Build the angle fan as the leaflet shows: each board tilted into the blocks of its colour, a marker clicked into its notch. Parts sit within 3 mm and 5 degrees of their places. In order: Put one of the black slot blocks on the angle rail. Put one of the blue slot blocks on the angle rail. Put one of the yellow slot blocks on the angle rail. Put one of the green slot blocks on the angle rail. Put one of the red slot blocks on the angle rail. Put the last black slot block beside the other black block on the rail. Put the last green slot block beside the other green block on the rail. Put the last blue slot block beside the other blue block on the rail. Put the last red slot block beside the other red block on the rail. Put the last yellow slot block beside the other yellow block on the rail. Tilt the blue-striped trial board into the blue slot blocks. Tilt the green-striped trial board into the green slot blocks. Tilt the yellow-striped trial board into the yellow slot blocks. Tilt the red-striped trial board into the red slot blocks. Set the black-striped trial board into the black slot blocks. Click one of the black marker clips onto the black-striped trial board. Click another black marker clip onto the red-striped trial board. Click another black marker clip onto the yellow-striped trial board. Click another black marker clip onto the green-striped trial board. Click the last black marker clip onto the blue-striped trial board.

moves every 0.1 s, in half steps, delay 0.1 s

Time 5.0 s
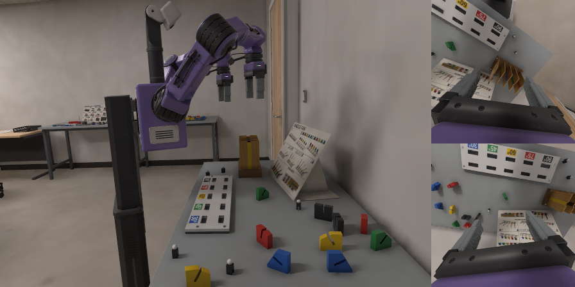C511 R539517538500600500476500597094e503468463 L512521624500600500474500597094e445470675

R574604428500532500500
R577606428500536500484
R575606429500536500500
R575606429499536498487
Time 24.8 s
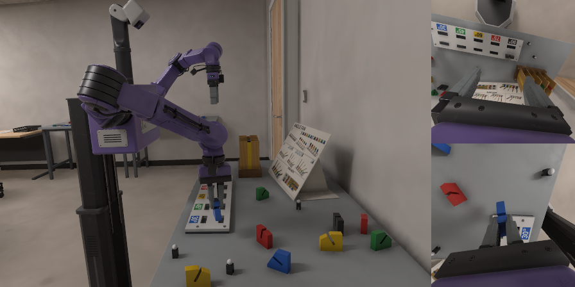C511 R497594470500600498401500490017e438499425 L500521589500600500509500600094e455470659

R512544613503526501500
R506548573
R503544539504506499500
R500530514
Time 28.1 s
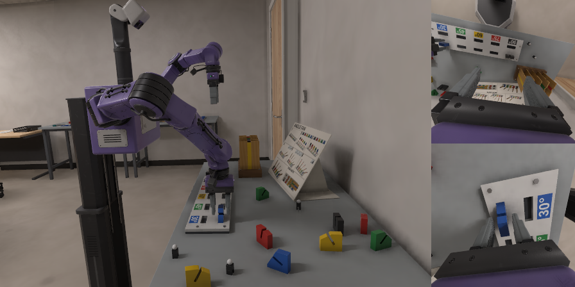C511 R500610493500600502400499509039e460505437 L500521589500600500509500600094e455470660

R499468498
R499444496500502500503
R496436483500504500500
R491442462500510500504
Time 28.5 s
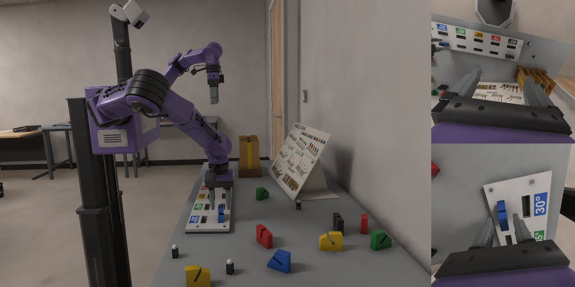C511 R500604492500600502400500510042e458503436 L500521589500600500509500600094e455470660

R482446425498530501500
R478446389498550501506
R471450362498568501500
R468458350498576501500
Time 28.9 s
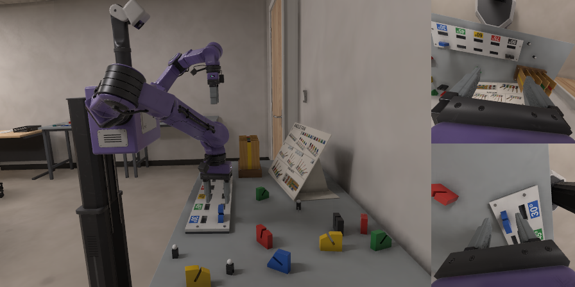C511 R497594478500600502404500530053e445500428 L500521589500600500509500600094e455470660

R465470347497580502500
R466482344498580504500
R466494344498580504500
R465506342498582504503
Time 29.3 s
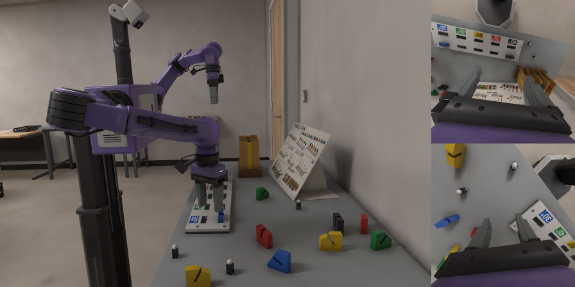C511 R491588451501600502429499570053e419511418 L499521589500600500509500600094e455470660

R465520342497582502500
R464532345497580502500
R468540362497564502500
R475544386497548502500
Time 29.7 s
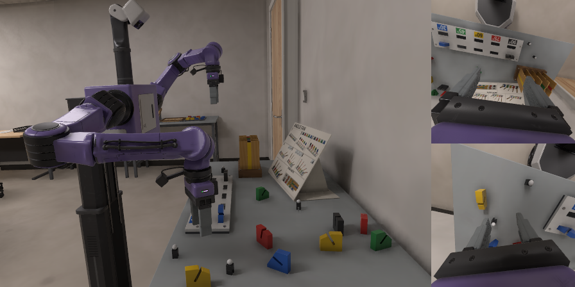C511 R486592424501600502470499596056e402530420 L500521589500600500509500600094e455470660

R485548425497526502500
R492548460
R496534483496504501500
hold
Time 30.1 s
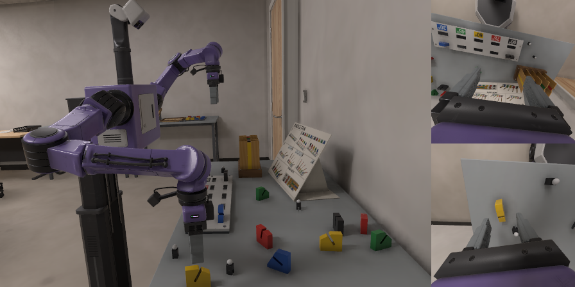C511 R483600411500600501486499599056e401533421 L500521589500600500509500600094e455470660

hold
hold
hold
R501522497500500500487
R501542494500500500482
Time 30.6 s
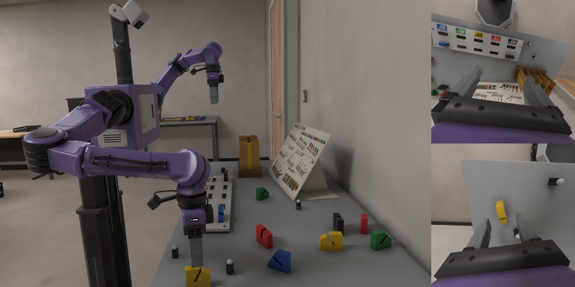C511 R483601411500600500486500599056e400534421 L500521589500600500509500600094e455470660

R499554496
R499550496
R499538498
R500524500500500500488e506498498
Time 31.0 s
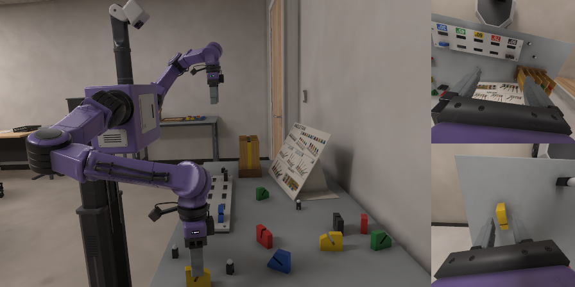C511 R483609410500600500486500599038e402534421 L500521589500600500509500600094e455470660

Re503494498
R500504500500500500474
hold
hold
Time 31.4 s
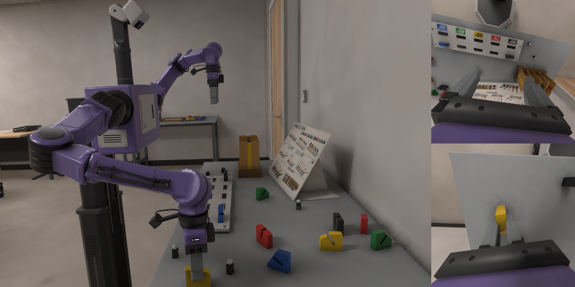C511 R483612410500600500486500599018e403534421 L500521589500600500509500600094e455470659

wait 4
R500500500
R500494500
R500472500
R501446502500498500500
R501436516500496500500
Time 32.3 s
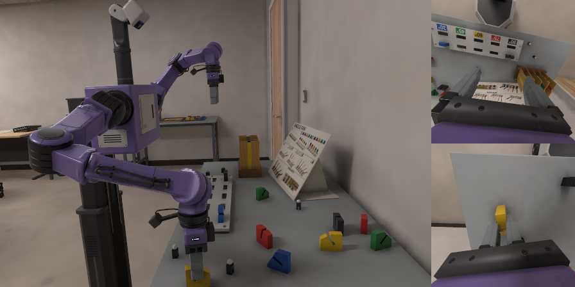C511 R483611410500600500486500599018e403534421 L500521589500600500509500600094e455470659

R504436534500488500500
R510438564500462500500
R515434589500432500500
R517438607501406502500
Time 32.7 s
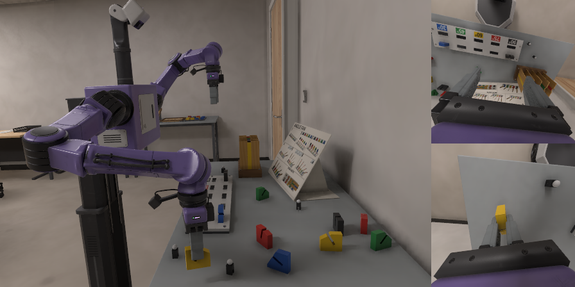C511 R484600415500600500478500598018e401532421 L500521589500600500509500600094e455470659

R516444612501392502500
R518454614501384502500
R518462614500382500500
R519470616500380500500
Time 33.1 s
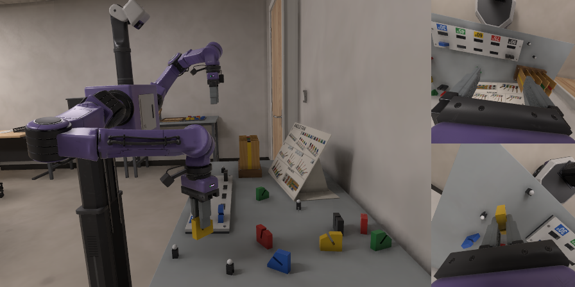C511 R487590434500600500426500567018e405526419 L500521589500600500509500600094e455470659

R518476618500380500500
R518480618503382501500
R519484620503382501500
R519488620503382501500
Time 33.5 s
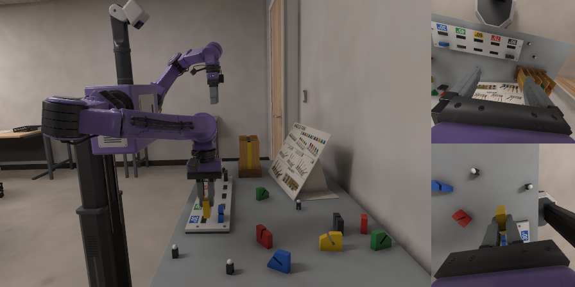C511 R490585455500600499400500500018e417513418 L500521589500600500509500600094e455470659

R519492620502380499500
R519496620502380499500
R518498621502382499500
R519500620502382499500
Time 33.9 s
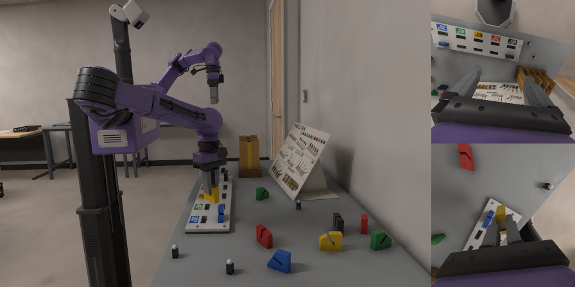C511 R493584476500600499426499433018e435499424 L500521589500600500509500600094e455470659

R519500620503382501500
R520504622503380501500
R520508622502380499500
R519514620502382499500
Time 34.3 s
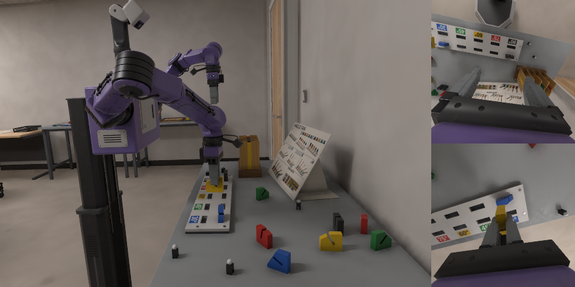C511 R496584497500600499489499401018e453492436 L500521589500600500509500600094e455470659

R520518617502382499500
R520524617502382499500
R520532615502380499500
R520540615502380499500
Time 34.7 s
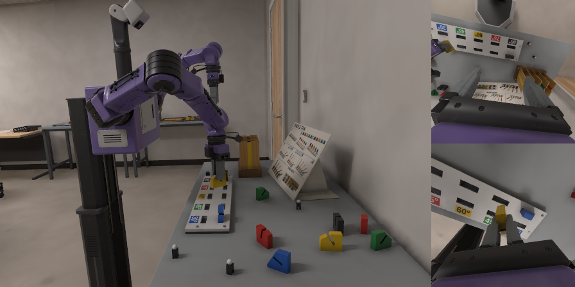C511 R500587518500600499558500419018e468491452 L500521589500600500509500600094e455470659

R519550613502386499500
R517558607502406499500
R517562595502432499500
R514558566502462499500
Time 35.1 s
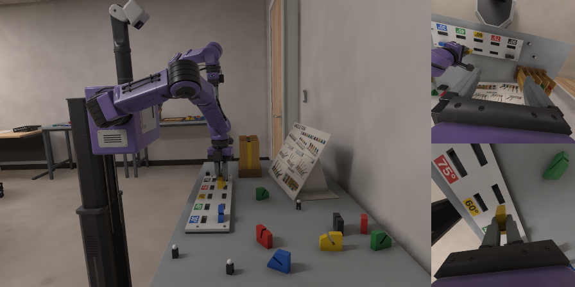C511 R503596538500600500597500475018e479497471 L500521589500600500509500600094e455470659

R508552536502482499500
R503534512
hold
hold
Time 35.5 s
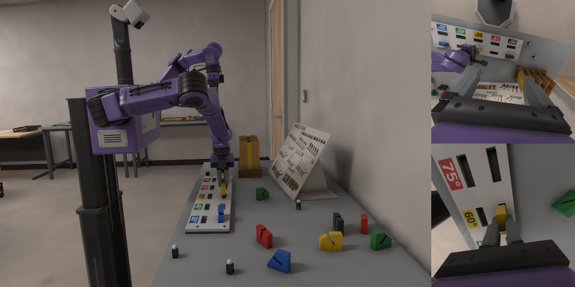C511 R504605547500600500600500492018e483504480 L500521589500600500509500600094e455470659

hold
hold
R501506497
R502512496
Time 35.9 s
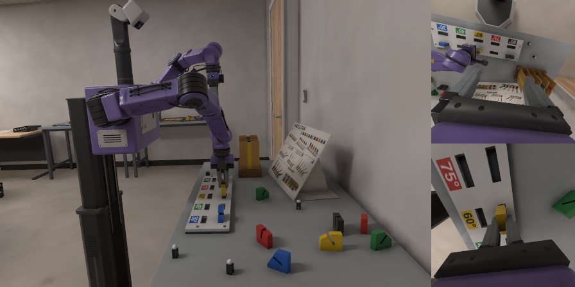C511 R504605547500600500600500492018e483504480 L500521589500600500509500600094e455470659

R501518494
R501518497
R499516498
R500514500
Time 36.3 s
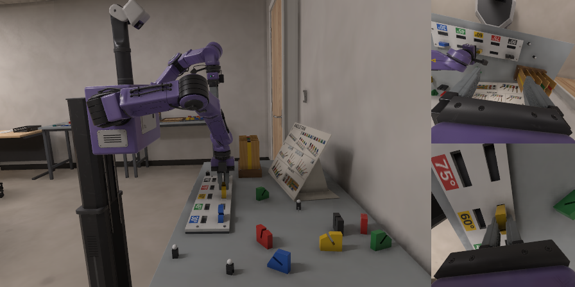C511 R505608546500600500600500492018e483506480 L500521589500600500509500600094e455470659

R500512500
R500508500
R500504500
hold
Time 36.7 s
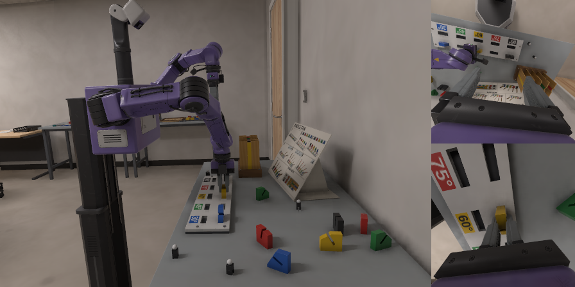C511 R504611546500600500600500492018e483508481 L500521589500600500509500600094e455470659

hold
R500502500500500500522
hold
hold
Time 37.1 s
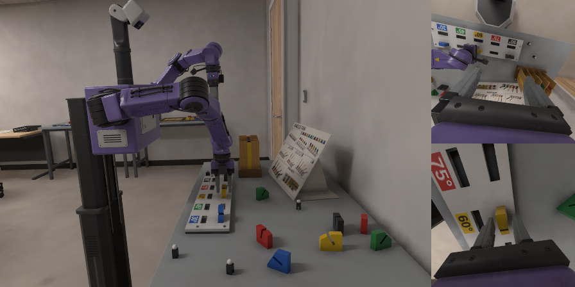C511 R504611546500600500600500492040e483508481 L500521589500600500509500600094e455470659

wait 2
R500498500
R500482500
R500454500
R509434499500504500504
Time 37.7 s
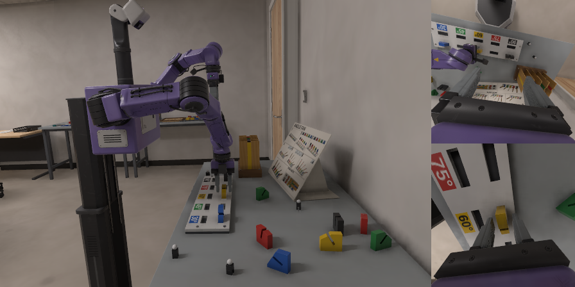C511 R505609546500600500600500492040e483507481 L500521589500600500509500600094e455470659

R522432497498514501500
R553438495498534501510
R590440494498562501500
R624450490500586500500
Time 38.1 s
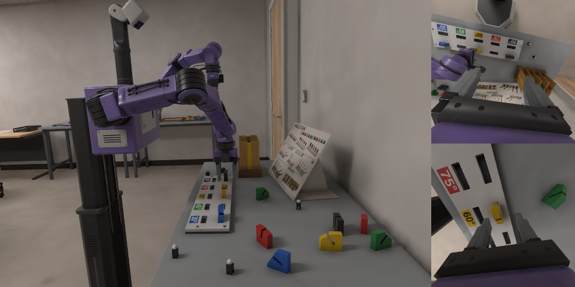C511 R510597546500600500598500479054e482501479 L499521589500600500509500600094e455470659

R646470487500600500500
R641498486500596500500
R622522487499582498500
R588540491501558497500
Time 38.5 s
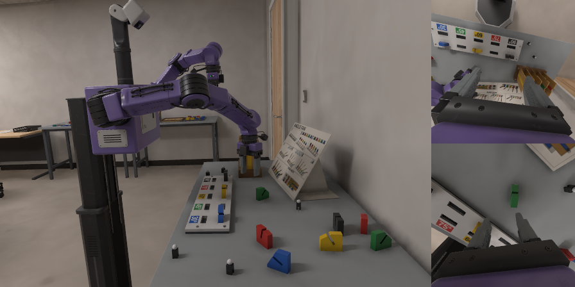C511 R535593544499600500570501429054e483505484 L500521589500600500509500600094e454470659

R550550495
R521544498501512497500
R504528499
hold
